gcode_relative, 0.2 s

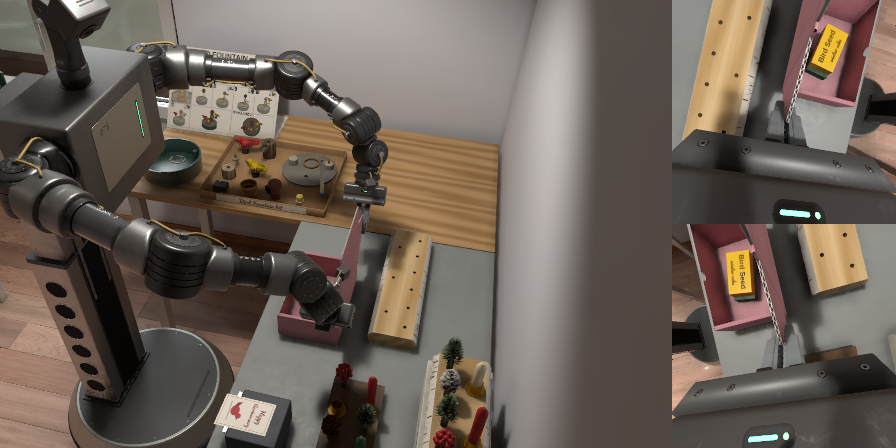R 667 -156 154, 3 50 -86, 100 -4 1, 5. L 670 172 153, 3 -50 -87, -100 -2 -2, 3. Base. Camera 845 -1036 1229, -15 74 -66, 98 22 2

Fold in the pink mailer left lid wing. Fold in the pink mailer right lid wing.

T1 G91 G1 X0.0 Y0.0 Z0.0 A0.0 B0.0 C0.0 S0.3
T2 G91 G1 X0.0 Y0.0 Z0.0 A0.0 B0.0 C0.0 S0.4
